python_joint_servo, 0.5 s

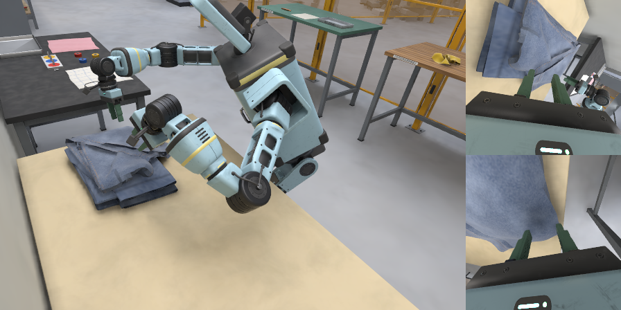R joints 119 13 -84 55 99 -91 8, 625 -72 94, -13 20 -97, 55 -80 -24, 50. L joints 77 60 -18 117 -91 87 -97, 512 291 206, 42 -50 -76, 49 -58 65, 35. Torso joints 354. Base. Camera 411 1120 750, -19 -79 -59, -98 19 6
right.servo_j([2.078, 0.224, -1.465, 0.961, 1.728, -1.596, 0.144])
right.gripper.move(0.050)
left.servo_j([1.339, 1.048, -0.320, 2.037, -1.583, 1.510, -1.692])
left.gripper.move(0.035)
torso.move(0.354)
base.move(0.000, 0.000, 0.000)

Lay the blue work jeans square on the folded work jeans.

right.servo_j([2.146, 0.222, -1.462, 0.931, 1.778, -1.649, 0.133])
right.gripper.move(0.058)
left.servo_j([1.340, 1.048, -0.320, 2.037, -1.583, 1.511, -1.692])
